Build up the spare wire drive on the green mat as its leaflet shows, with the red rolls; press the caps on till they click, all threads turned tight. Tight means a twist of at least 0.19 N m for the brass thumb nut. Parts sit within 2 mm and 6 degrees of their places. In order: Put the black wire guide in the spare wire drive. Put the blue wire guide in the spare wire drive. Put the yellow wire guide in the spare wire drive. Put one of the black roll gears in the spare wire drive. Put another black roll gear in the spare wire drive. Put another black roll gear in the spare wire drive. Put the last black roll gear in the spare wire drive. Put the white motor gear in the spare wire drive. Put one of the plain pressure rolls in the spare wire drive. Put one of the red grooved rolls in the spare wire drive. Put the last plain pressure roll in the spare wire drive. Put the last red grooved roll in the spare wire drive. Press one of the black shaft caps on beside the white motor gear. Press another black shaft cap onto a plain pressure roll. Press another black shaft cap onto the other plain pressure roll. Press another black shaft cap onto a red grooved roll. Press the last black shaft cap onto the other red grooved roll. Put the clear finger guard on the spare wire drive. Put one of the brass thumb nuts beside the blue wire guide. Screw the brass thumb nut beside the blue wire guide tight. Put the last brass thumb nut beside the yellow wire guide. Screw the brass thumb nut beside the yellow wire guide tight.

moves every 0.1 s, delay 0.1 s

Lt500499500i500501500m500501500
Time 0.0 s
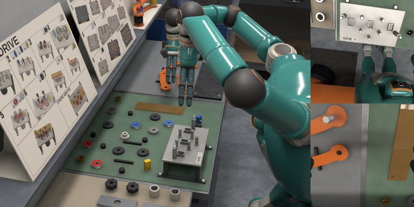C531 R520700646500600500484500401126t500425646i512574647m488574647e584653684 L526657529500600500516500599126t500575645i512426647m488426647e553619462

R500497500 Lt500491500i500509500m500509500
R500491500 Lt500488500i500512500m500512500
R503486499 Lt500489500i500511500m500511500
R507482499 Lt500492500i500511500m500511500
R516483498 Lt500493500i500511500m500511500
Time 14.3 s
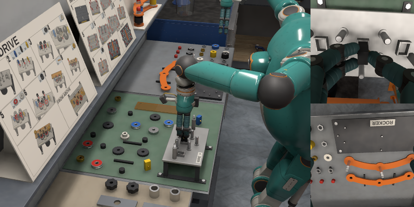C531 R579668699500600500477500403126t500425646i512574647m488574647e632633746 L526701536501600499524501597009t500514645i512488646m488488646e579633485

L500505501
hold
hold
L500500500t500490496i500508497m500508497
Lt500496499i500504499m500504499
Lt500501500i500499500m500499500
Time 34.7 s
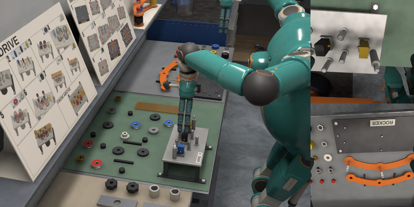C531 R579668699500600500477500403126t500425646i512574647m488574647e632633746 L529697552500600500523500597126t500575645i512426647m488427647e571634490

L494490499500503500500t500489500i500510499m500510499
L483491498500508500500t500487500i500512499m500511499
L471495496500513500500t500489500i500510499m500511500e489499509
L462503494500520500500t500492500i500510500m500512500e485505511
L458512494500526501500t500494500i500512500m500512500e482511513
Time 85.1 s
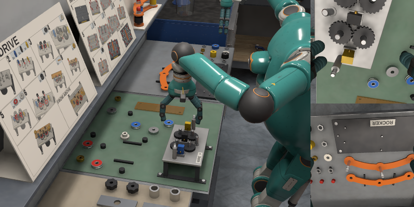C531 R579668699500600500477500403126t500425646i512574647m488574647e633633746 L522694548500600499401500514096t500559646i512445647m488446647e569647489

L474501514499535500500t500493500i500511500m500512500
L475503513499536500500t500492500i500511500m500512500e481504519
L477505512499536501500t500492500i500512500m500512500e485498517
L478507511499535501500t500491500i500512500m500512500e487501515
L480508510499535501500t500491500i500512500m500512500
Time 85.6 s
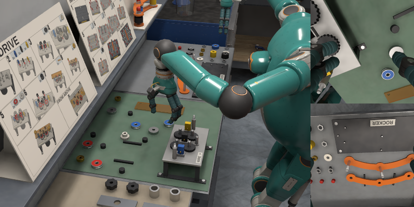C531 R579668699500600500477500403126t500425646i512574647m488574647e632633746 L508696555499600497431501573068t500548646i512462647m488463647e557651500

L481511510499536501500t500491500i500512500m500512500
L480510510499536502500t500489500i500511500m500507500
L482512509500535502500t500488500i500506500m500505500
L483513509500536502500t500488500i500504500m500504500
L483514509500536502500t500494500m500501500
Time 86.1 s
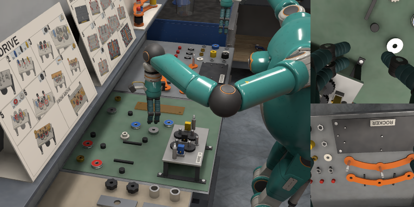C531 R579668699500600500477500403126t500425646i512574647m488574647e632633746 L497702560495600497492502600039t500532646i512477647m488476647e551654507

L483516509500535502500t500497499i500504499m500505499
L482517508500536502500t500496500i500501500m500501500
L482517508500536502500t500497499i500502499m500502499
L481518509500536502500t500494499i500503499m500503499
L479519510500535502500t500499500i500499500m500501500
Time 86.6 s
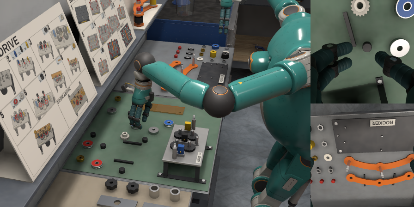C531 R579668699500600500477500403126t500425646i512574647m488574647e632633746 L487711565492600502556503582029t500525645i512480646m488479646e548658513

L478519510501533501500t500497500i500501500m500502500
L478518510501530501500t500500501i500498501m500498501
L480513508501523502500
L484507505501515501500
L490503503500508501500i500499500
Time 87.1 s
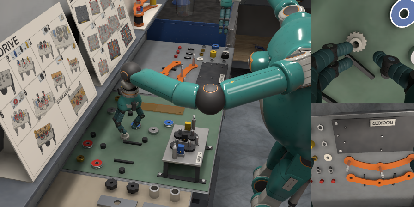C531 R579668699500600500477500403126t500425646i512574647m488574647e632633746 L476720570492599507590504542027t500523646i512479647m488479647e543662524

L496501501
L499500500500501500500
hold
hold
L500503500
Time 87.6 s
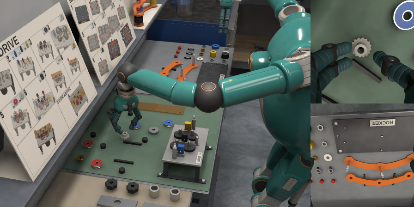C531 R579668699500600500477500403126t500425646i512574647m488574647e632633746 L474720571492599508593504538027t500523646i512479647m488479647e542662527

L500506500
L499510500
L499513500
L500512500
L500507500
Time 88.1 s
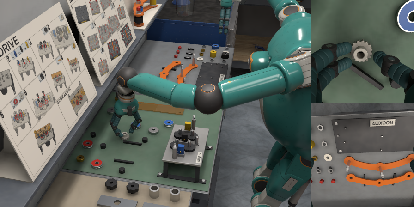C531 R579668699500600500477500403126t500425646i512574647m488574647e632633746 L474725571492599507593504538027t500523646i512479647m488479647e542664527

hold
L500501500
hold
hold
Lt500495500i500504500m500504500
Lt500489500i500510500m500505500
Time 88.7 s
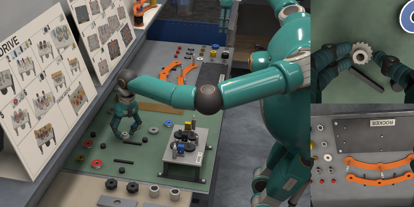C531 R579668699500600500477500403126t500425646i512574647m488574647e633633746 L474726571492599507593504538027t500523646i512479647m488479647e543665527

Lt500494500i500505500m500505500
Lt500494500i500505500m500505500
Lt500498499i500502499m500501499
Lt500494497i500505498m500504498
Lt500491496i500508497m500507497
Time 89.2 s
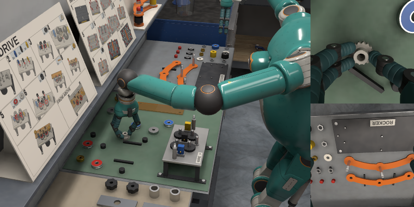C531 R579668699500600500477500403126t500425646i512574647m488574647e633633746 L474726571492599508593504538016t500516646i512483647m488482647e543665527

Lt500489496i500509497m500508498
L500499500m500508497
L500494500
L502488499
L510484497500499500500t500494498m500506499
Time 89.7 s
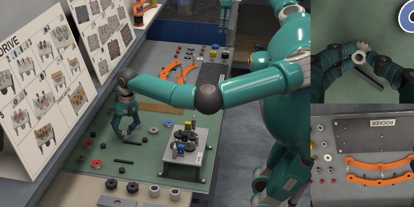C531 R579668699500600500477500403126t500425646i512574647m488574647e632633746 L474724571492599508593504538011t500512645i512485647m488484646e542665527

L521483494500497500500m500505499
L534482490500496500500
L544479486500494500500t500492497
L546473480500493500500m500506498
L544469476500492499500
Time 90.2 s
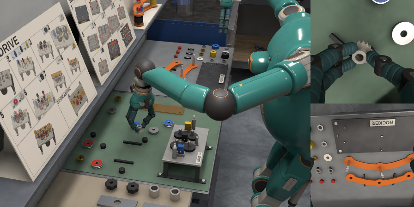C531 R579668699500600500477500403126t500425646i512574647m488574647e633633746 L491714566491599507589505545011t500513645i512486647m488485646e549660512

L542466474500491499500
L541466472500491499500t500492496
L543470470500491499500
L545476468500491499500
L547485467500491499500
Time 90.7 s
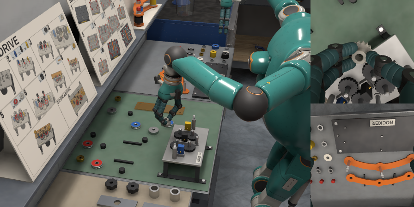C531 R579668699500600500477500403126t500425646i512574647m488574647e633633746 L514697550489599505581505559010t500512644i512486647m488485646e566647491

L546492468500492499500
L540498472500494499500
L531501478500496499500
L519505486
L510507492500499499500
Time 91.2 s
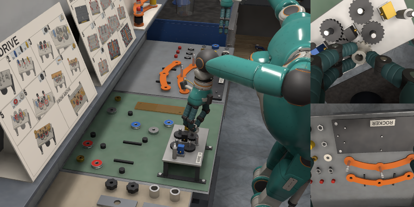C531 R579668699500600500477500403126t500425646i512574647m488574647e633633746 L535694535489599504573505568010t500512644i512486647m488485646e592628480

L504505496
hold
hold
L500500501499500500500
L500502502496500500500
L500504503493500500500
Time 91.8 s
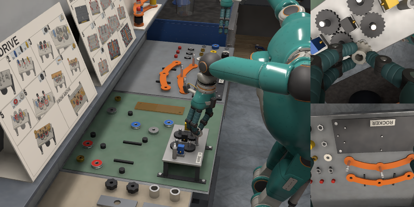C531 R579668699500600500477500403126t500425646i512574647m488574647e632633746 L537696534490599504573505568010t500512644i512486647m488485646e596625480

L500505502494500500500
L500506501
L500506500
L500506500
L500506500
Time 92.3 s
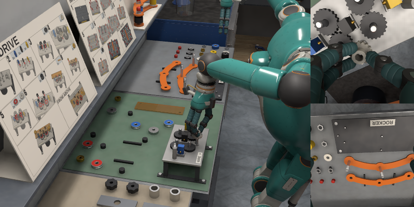C531 R579668699500600500477500403126t500425646i512574647m488574647e632633746 L537699535490599496573510568010t500512644i512486647m488485646e591630480

L500506500
L500505500
L500505500
L500505500
L500506500
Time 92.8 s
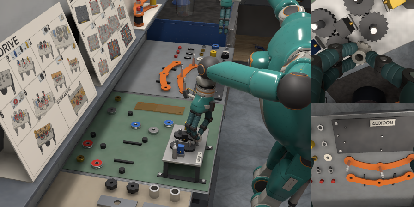C531 R579668699500600500477500403126t500425646i512574647m488574647e632633746 L537702535490599496573510568010t500512644i512486647m488485646e590631480

L500506500
L500506500
L500505500
L500505500
hold
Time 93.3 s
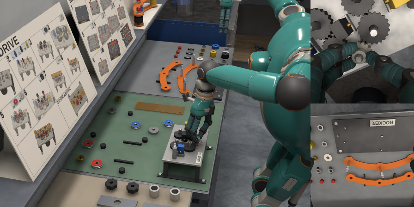C531 R579668699500600500477500403126t500425646i512574647m488574647e632633746 L537705535490599496573510568010t500512644i512486647m488485646e590632480

L500501500
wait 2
Lt500496499i500504499m500503499
Lt500499500i500501500m500501500
Lt500501500i500499500m500499500
Lt500502500i500497500m500497500
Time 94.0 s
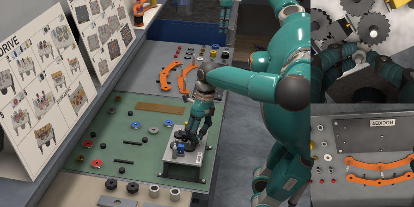C531 R579668699500600500477500403126t500425646i512574647m488574647e632633746 L537706535490599496573510568011t500513645i512485647m488484646e589632480

Lt500502500
Lm500498500
Lt500502500i500499500
Lt500502500m500501500
L500497500t500503500m500501500
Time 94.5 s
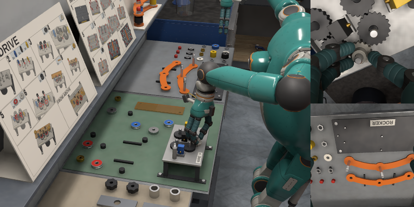C531 R579668699500600500477500403126t500425646i512574647m488574647e632633746 L537706535490599496573510568017t500516645i512482647m488481647e589632480

L500491500
L500485500
L500483500
L500486500
hold
